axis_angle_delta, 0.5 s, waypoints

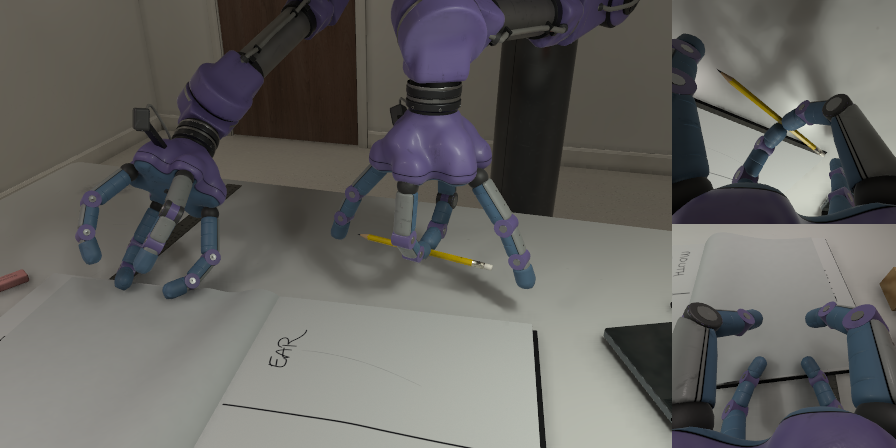R 926 -151 54, 81 23 -54, -17 -79 -59, 80, tips 0 -50 179, 50 0 179, 0 50 179, -50 0 179. L 705 124 53, 4 0 -100, -100 -9 -4, 0, tips 0 10 162, 121 0 174, 0 -9 162, -123 0 174. Camera 1275 425 430, -70 -54 -46, -59 81 -4

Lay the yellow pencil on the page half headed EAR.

right position: -0.4 0.0 -0.8; rotation: 0.81 0.03 0.58 0.2; gripper: 9.5; thumb: 0.0 0.0 0.0; index: 0.0 0.0 0.0; middle: -0.6 1.5 0.2; ring: -0.3 0.3 0.1
left position: 1.1 0.4 0.2; rotation: 0.38 -0.93 0.00 0.9; thumb: 0.0 -0.3 -0.3; index: -0.5 0.0 0.3; middle: 0.0 0.6 -0.4; ring: 0.6 0.0 0.3
